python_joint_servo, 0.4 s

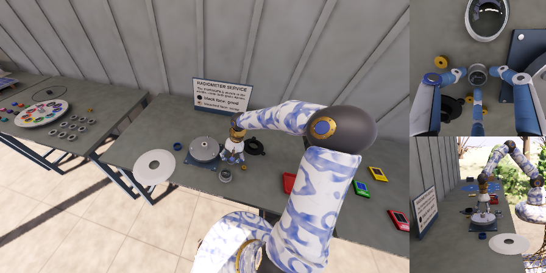R joints 9 33 39 109 -27 49 -16, 463 160 35, -1 -1 -100, 49 87 -1, 49, tips 0 -32 147, 29 16 147, -29 16 147. Torso joints 500. Base. Head 17 48. Camera 16 174 672, 64 19 -74, 29 -96 0
arm.servo_j([0.163, 0.570, 0.689, 1.902, -0.477, 0.851, -0.280])
arm.gripper.move(0.049)
arm.move_thumb(0.000, -0.032, 0.147)
arm.move_index(0.029, 0.016, 0.147)
arm.move_middle(-0.029, 0.016, 0.147)
torso.move(0.500)
base.move(0.000, 0.000, 0.000)
head.move(0.289, 0.839)

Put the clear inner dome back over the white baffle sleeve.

arm.servo_j([0.149, 0.588, 0.673, 1.909, -0.494, 0.825, -0.266])
arm.gripper.move(0.032)
arm.move_thumb(0.000, -0.022, 0.147)
arm.move_index(0.021, 0.012, 0.147)
arm.move_middle(-0.021, 0.012, 0.147)
head.move(0.287, 0.839)
